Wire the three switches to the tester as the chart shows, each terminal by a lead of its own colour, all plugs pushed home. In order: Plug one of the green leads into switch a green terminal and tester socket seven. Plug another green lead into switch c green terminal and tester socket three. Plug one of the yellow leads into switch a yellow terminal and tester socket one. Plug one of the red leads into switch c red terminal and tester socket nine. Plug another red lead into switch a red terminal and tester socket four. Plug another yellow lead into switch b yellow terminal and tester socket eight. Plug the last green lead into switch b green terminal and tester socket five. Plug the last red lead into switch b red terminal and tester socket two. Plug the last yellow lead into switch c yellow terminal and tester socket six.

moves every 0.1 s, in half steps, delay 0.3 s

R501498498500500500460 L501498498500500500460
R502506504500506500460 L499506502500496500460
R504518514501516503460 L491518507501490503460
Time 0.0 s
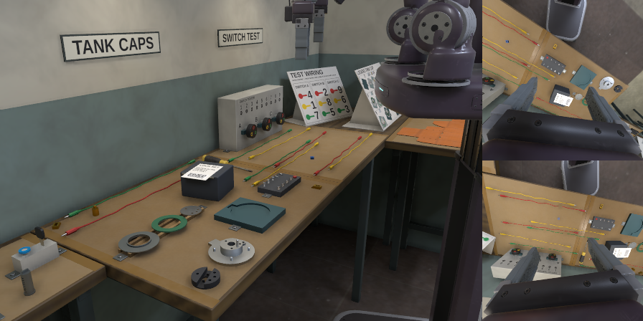C519 R564518583500600499479499402094e618426554 L541524513500600500479500402094e586431473

R503530523501524503463 L486528512501486503460
R502540529501530503500 L481536517501482503464
R501544533502534504500 L480540518501480503500
R503542534503534502500 L480540518501478503500
R504542533503534502500 L478540517500478504500
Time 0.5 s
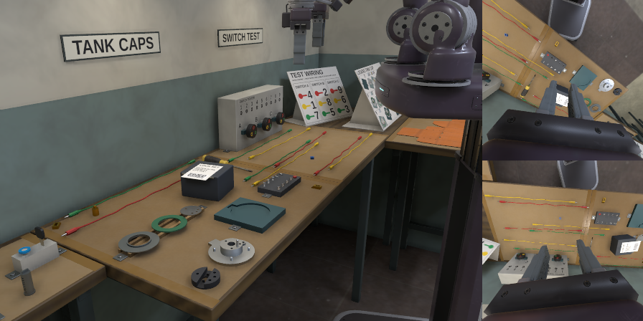C519 R565524588499600499463499407054e614427557 L538530515498600500489500401018e582433477

R504544533502534504500 L478540517500480504500
R506544534502534504500 L481538517501480505500
R503542534505534503500 L481538517501478505500
R504542533505536503500 L481540517500478504500
R504542533503536502500 L479540516500478504500
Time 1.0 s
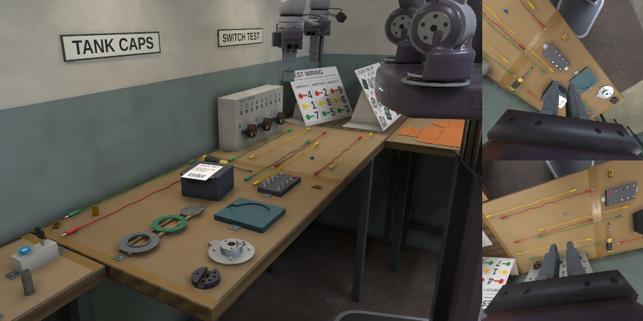C519 R566537598497600501434499425018e606430565 L532542521495600499510500400018e574439485

R506542534503534502500 L479540516501480503500
R505542535505534503500 L481540517501480503500
R504544533505534503500 L481538517500478504500
R504542533503534502500 L481538517500478504500
R506542534504534500500 L479538516500480504500
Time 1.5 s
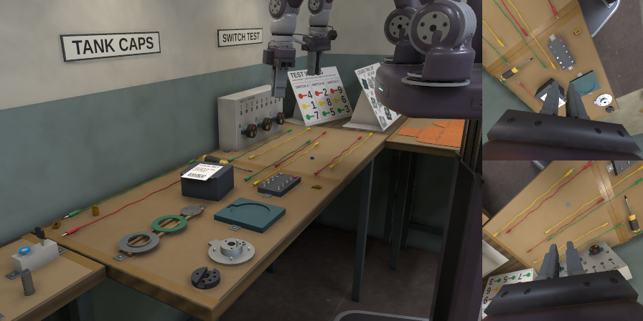C519 R566550608496600506413500451018e599436575 L526553526493600497530500405018e566448493

R506542534506534501500 L479540516500480504500
R504542533506534501500 L479540516500478504500
R504542533504536500500 L479538516500478504500
R506542534503536502500 L481538517498480503500
R506542534503534502500 L481540517498480503500
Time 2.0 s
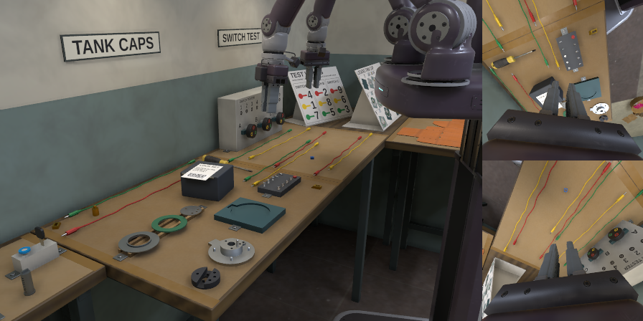C519 R567563618498599510402500482018e592444586 L520565531491599494550500413018e560458501

R506542534504534500500 L481540517500480504500
R506540534505534499500 L482538515501480503500
R506540534505534499500 L480538514499478502500
R506542534504534500500 L480540514498478503500
R506544534504534500500 L479542516498480503500
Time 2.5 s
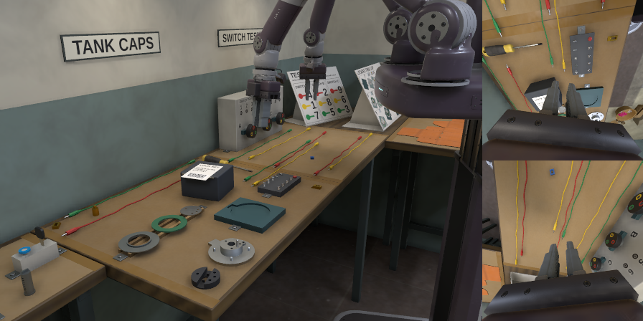C519 R569575628503599513401501516018e587455596 L514577537490599491566499425018e554470507

R506546534505534499500 L481542517500480504500
R506558529505532499500 L483556513500480504500
R505574524504526500500 L484574511499484502500
R503576515502516501500 L491578507499490502500
R500564507502506501500 L497566501
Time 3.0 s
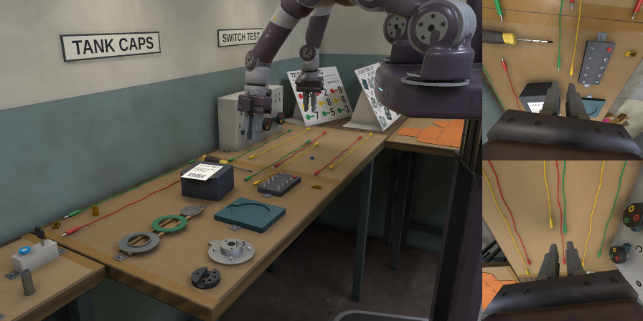C519 R570590637508599514412501547018e584469604 L508590542490599486580500440018e550486512

R500538500503502499500 L501540498
R502512497
L502500497
hold
hold
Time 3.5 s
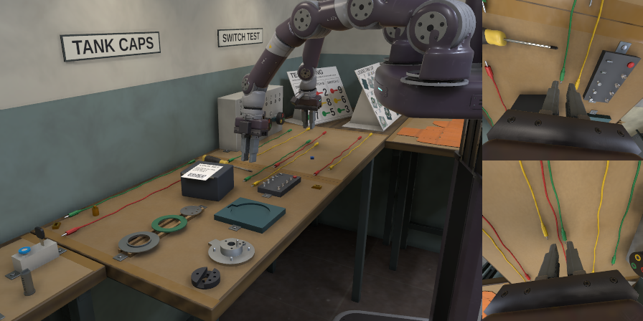C519 R570605639510598514416501554018e582483608 L507605543490598485583500444018e548501514

hold
hold
R502496497 L502494497
hold
hold
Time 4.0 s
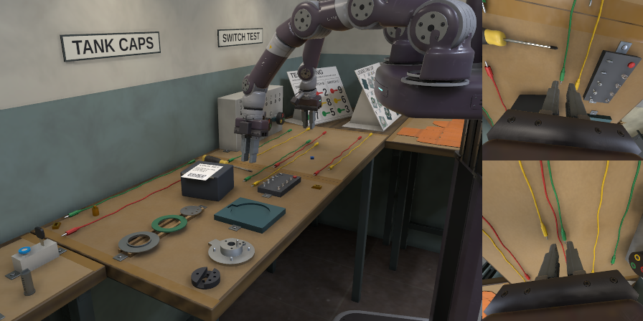C519 R570604639510598515416500554018e582483608 L507605543490598485583500444018e548501514

hold
R501502498500500500496 L501502498
R498518496 L500520500500498500500
R495536497501502503500 L502536501500496500500
R496542500 L502542501501496498500
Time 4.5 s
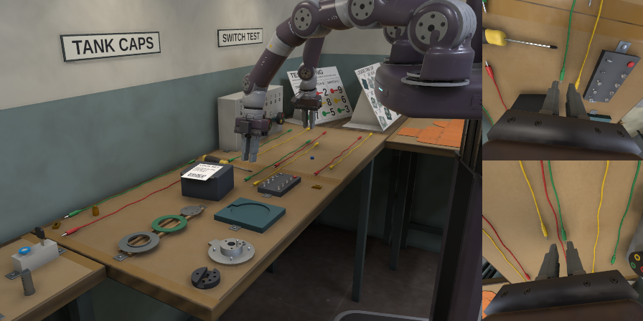C519 R571605639510598515416501554014e582483608 L507604543490598485583500444018e548501514

R497538501 L502540501
R498530499 L501530498502498501500
R499522497 L502520497
R496512500 L501512498
R490504506 L501510498
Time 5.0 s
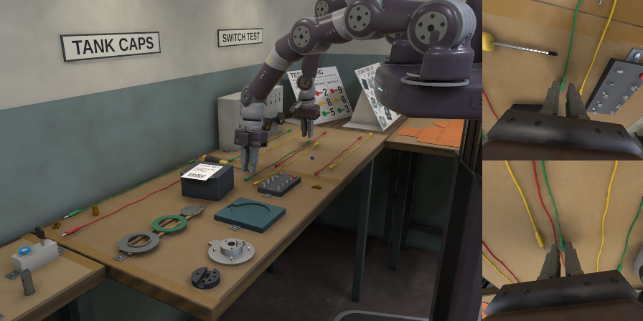C519 R569615639509599514416500554014e580493609 L507615543491599485584499446018e548512514

R492502505 L501508498
R499504502 L501506498
R501502498 L502502497
hold
R502498497
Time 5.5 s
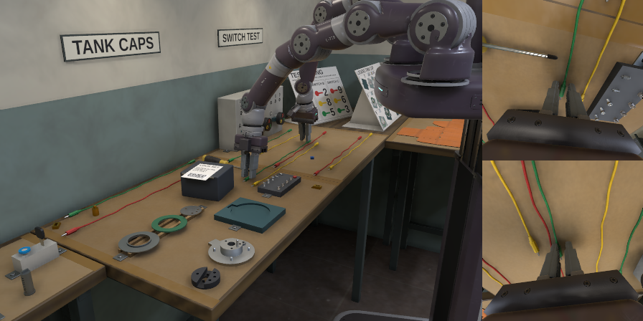C519 R568618640509599515416500554014e579496610 L506618543491599485585500447018e548516514

hold
hold
R507494500 L500500496
R512492500 L500502493
R514494496 L500502493
R511498493 L502502497
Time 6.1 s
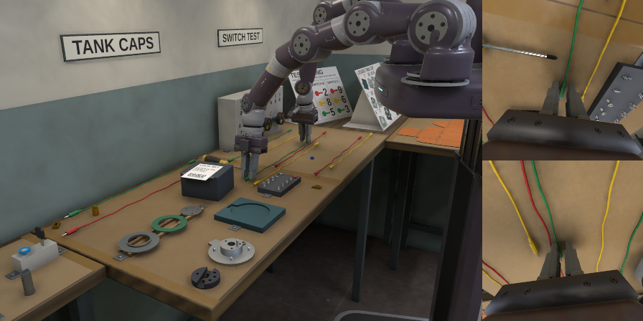C519 R568618641509599515416500554014e580496610 L506619543491599485585500447018e548516514

R509502493 L501502498
R504504498 L501504498
R495504501
R488502505 L501506498
R492506502
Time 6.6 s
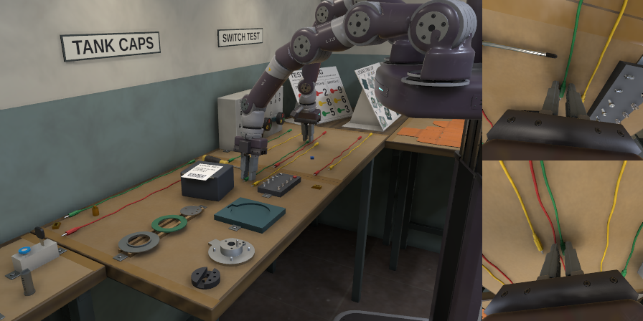C519 R570618640509599515416499554014e581496610 L506619543491599486585500447017e548516514

R497508501
R500506500
R500502500
hold
hold
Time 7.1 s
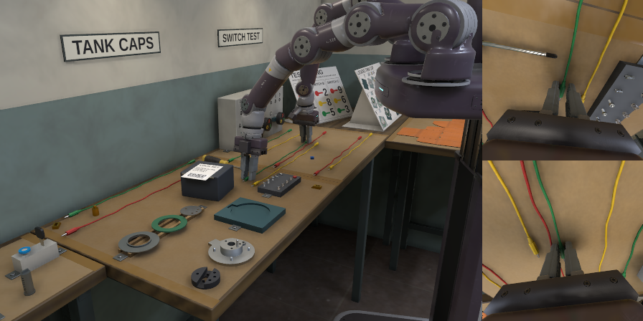C519 R569620641509599515416500554014e580498610 L506619543491599486585500447017e548517514

hold
R503502499
R504504500
hold
hold
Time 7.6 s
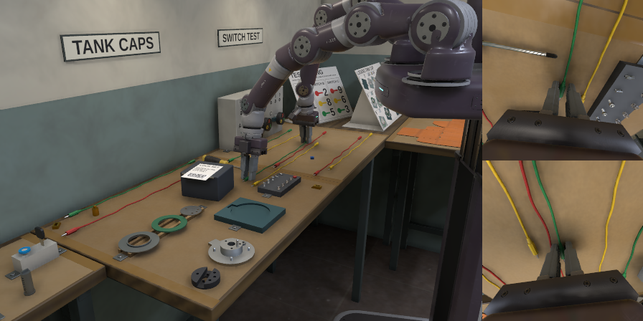C519 R569621641509599515416499554014e580499610 L506619543491599486585500447017e548517514

R503506499500502500486 L501506498500500500483
hold
hold
hold
R499498502 L503498499
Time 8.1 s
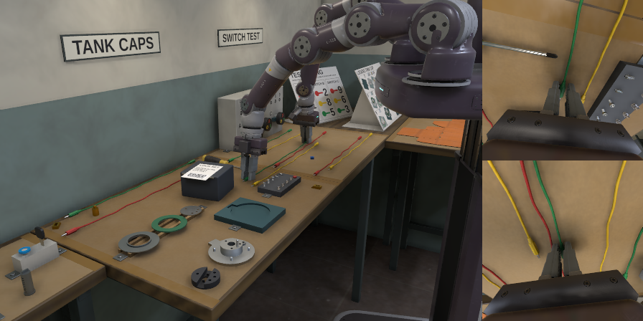C519 R569621641509599514417500555010e580499611 L506619543491599486585500447009e548517514

R499474502501498498500 L504474500497502501500
R499444497501492498500 L504444500499504502500
R500416488500486500500 L506416501500508500500
R497406482500478500500 L509406501501514498500
R489412475500472500500 L508412498501518498500
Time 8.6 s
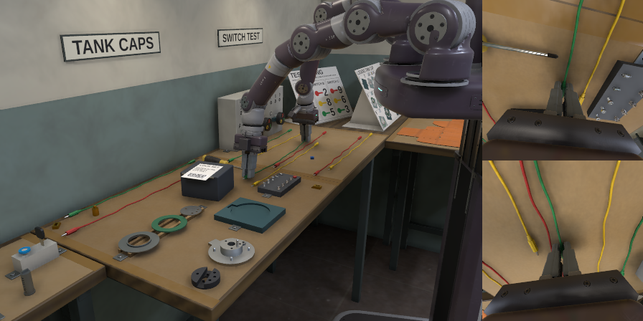C519 R568615642509598515415500553010e580493610 L506614544490598486584500445009e548510514

R479424464498468499500e491426476 L504422493498520499500e504464498
R468434451498466499500 L502434485498520499500
R463444441500468500500 L503442476500520500500
R460448434500468500500 L503448472500520500500
R458452429498466499500 L502450469500520500500
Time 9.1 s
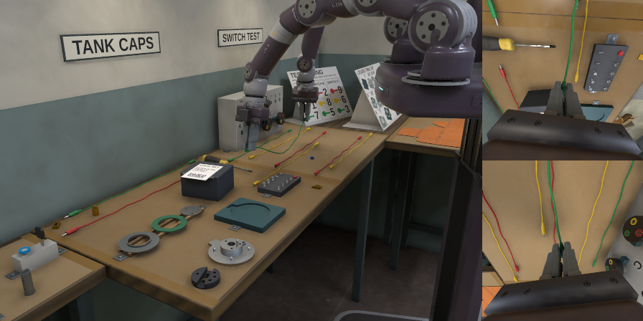C519 R563593634504598517404500528010e580471602 L507592543488599487573500432009e551490511

R457456428498466499500 L502454469500520500500
R457460431497470501500 L501460470498520499500
R466468443497476501500 L500468477498516499500
R478480459500484500500 L501478482500510500500
R490490478500492500500
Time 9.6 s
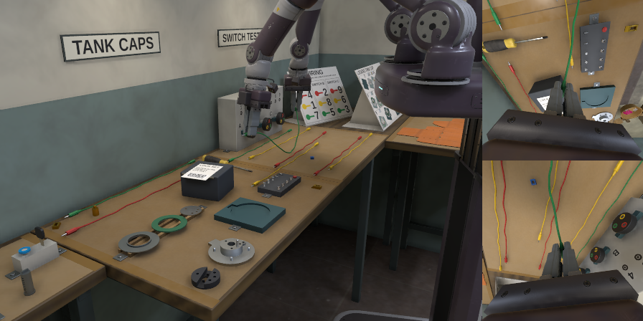C519 R551580616499598517400500498010e576459587 L507579535486599490559500419009e553475505

L502496497
hold
hold
hold
B501495496
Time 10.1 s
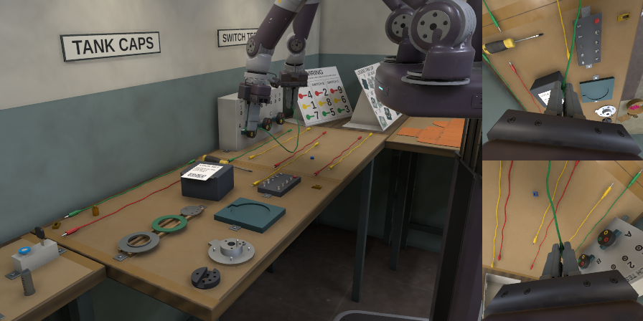C519 R548577611498599517400500490010e575457584 L507576533485598491555500416009e554472503

B504484487
B506472477
L503500511498500499500 B508462469
B509453462
B510446457
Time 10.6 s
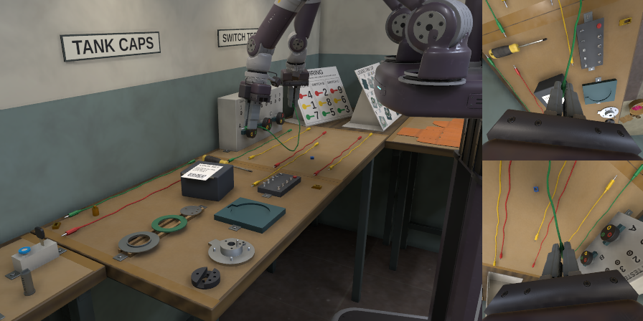C519 R552577619499598518400500494010e578457592 L508576542485599492552501414009e554472513

B511442454
B512440452
B511441452
B510444455
B510450460
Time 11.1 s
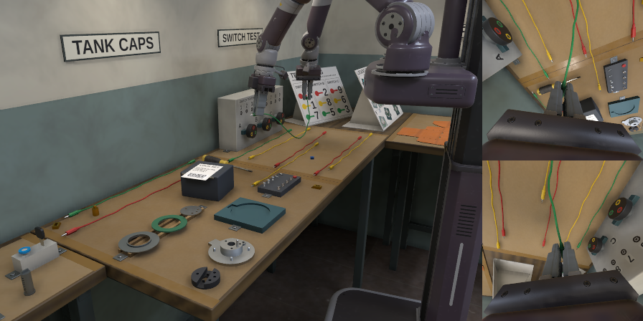C519 R575577662502599517401500511010e596457630 L519576594484599494537500407009e558472556

B509458465
B506467473
B504479483
B502491492
hold
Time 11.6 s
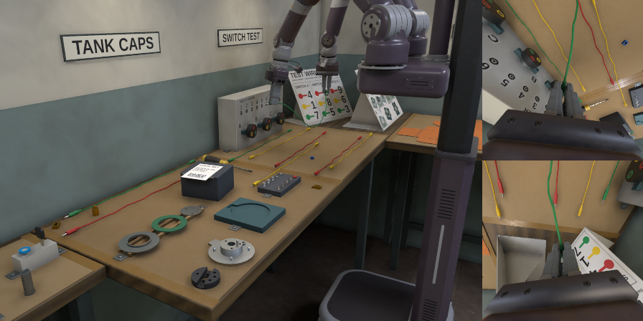C519 R601578695504599516403500525010e616457659 L536576636484599496523499403009e569472591

hold
hold
hold
hold
hold
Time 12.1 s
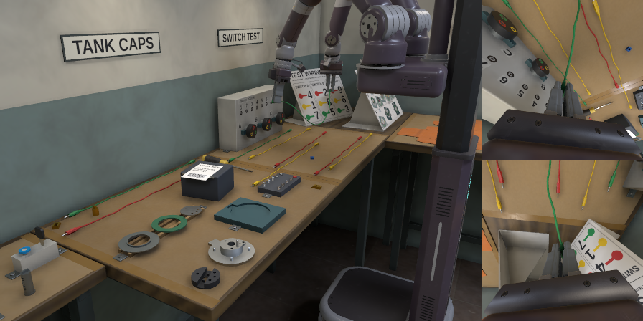C519 R603577696504598517404500527010e618457662 L537576638484599497521500402009e570472594

hold
hold
R483496485500490500500 L496498491500506500500
R464496474500480500500 L495500485500512500500
R449496465500474500500 L492500479500516500500
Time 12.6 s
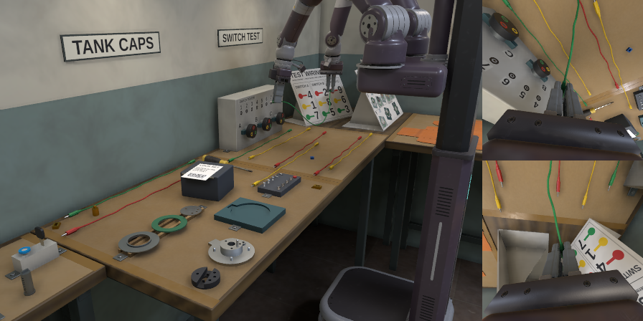C519 R603577697504599517404500527010e618457662 L537576639484599496521500402009e570472595

R439496457500470500500 L489500475500518500500
R435496452500466500500 L490500473500520500500
R434494454499466502500 L491500476500522500500
R436494455499466502500 L491500476500520500500
R436496455500466500500 L490500473500520500500
